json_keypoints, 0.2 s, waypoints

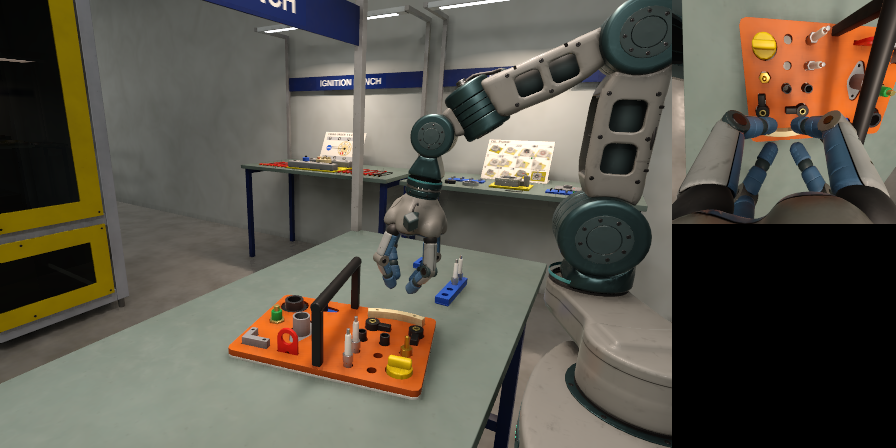R 415 -87 126, 14 4 -99, 87 -49 10, 32, tips 0 -25 157, 26 0 158, 0 25 157, -26 0 158. Base. Camera 131 551 413, 55 -80 -26, -82 -57 1
{"arm": {"points": [398.6, -92.1, 245.2, 392.9, -74.7, 123.9, 437.5, -99.8, 129.1], "thumb": [0.0, -25.2, 157.3], "index": [25.5, 0.0, 157.8], "middle": [0.0, 25.3, 157.1], "ring": [-25.6, 0.0, 157.6]}, "base": [0.0, 0.0, 0.000]}

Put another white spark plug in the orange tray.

{"arm": {"points": [400.3, -147.3, 250.6, 390.8, -130.7, 129.3, 435.8, -155.9, 133.4], "thumb": [0.0, -25.5, 157.1], "index": [25.4, 0.0, 157.8], "ring": [-26.1, 0.0, 156.9]}}
